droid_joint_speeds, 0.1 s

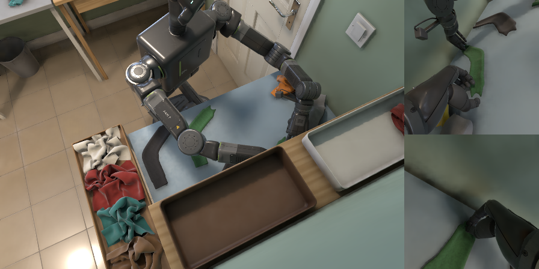R joints 89 11 -72 46 -141 78 -117, 737 -148 16, -1 1 -100, 88 -47 -1, 0, tips 15 38 125, 20 52 126, 8 50 127, -12 47 122, -28 49 109. L joints 70 23 -43 81 67 -78 -18, 607 76 34, 2 -4 -100, -54 84 -5, 37, tips 15 -21 125, 21 -72 126, 4 -72 125, -12 -73 122, -27 -75 109. Torso joints 191. Base. Camera 651 -465 1043, -29 27 -92, 72 69 -3

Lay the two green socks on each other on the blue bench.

[0.00, 0.00, 0.00, 0.00, 0.00, 0.00, 0.00, 1.00, 0.000, 0.000, 0.000, 0.000, 0.000, 0.000, 0.000, 0.000, 0.000, 0.000, 0.000, 0.000, 0.000, 0.000, 0.000, -0.02, -0.02, -0.07, 0.22, -0.47, -0.07, 0.86, 0.63, 0.000, 0.000, 0.000, 0.000, 0.000, 0.000, 0.000, 0.000, 0.000, 0.000, 0.000, 0.000, 0.000, 0.000, 0.000, 0.000, 0.000, 0.000, 0.00]
